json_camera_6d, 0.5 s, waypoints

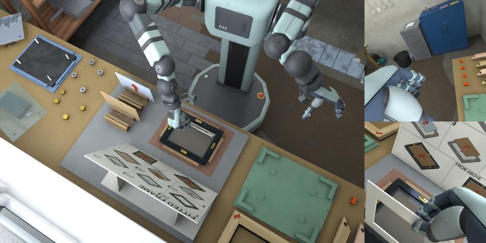R 21 9 1223, 57 21 80, -38 92 3, 0, tips 13 34 104, 20 44 105, 6 43 105, -8 36 47. L 412 -16 939, 6 74 67, -100 4 5, 81, tips 13 10 103, 18 -89 104, 3 -89 105, -11 -90 102. Base. Camera 1265, -6 -39 -92
{"right": {"position": [0.021, 0.009, 1.223], "rotation": [0.731, 0.320, -0.602, -0.382, 0.924, 0.027], "gripper": 0.000, "thumb": [0.013, 0.034, 0.104], "index": [0.020, 0.044, 0.105], "middle": [0.006, 0.043, 0.105], "ring": [-0.008, 0.036, 0.047]}, "left": {"position": [0.412, -0.016, 0.939], "rotation": [-0.010, 0.669, -0.743, -0.998, 0.039, 0.048], "gripper": 0.081, "thumb": [0.013, 0.010, 0.103], "index": [0.018, -0.089, 0.104], "middle": [0.003, -0.089, 0.105], "ring": [-0.011, -0.090, 0.102]}, "base": [0.000, 0.000, 0.000]}

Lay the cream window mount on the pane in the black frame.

{"right": {"position": [0.021, 0.007, 1.230], "rotation": [0.698, 0.299, -0.651, -0.376, 0.926, 0.022], "gripper": 0.000, "thumb": [0.012, 0.047, 0.099], "index": [0.018, 0.040, 0.102], "middle": [0.005, 0.036, 0.101], "ring": [-0.008, 0.036, 0.047]}, "left": {"position": [0.412, -0.017, 0.939], "rotation": [-0.010, 0.669, -0.743, -0.998, 0.039, 0.048], "gripper": 0.081, "thumb": [0.013, 0.010, 0.103], "index": [0.018, -0.089, 0.104], "middle": [0.003, -0.089, 0.105], "ring": [-0.011, -0.090, 0.102]}, "base": [0.000, 0.000, 0.000]}
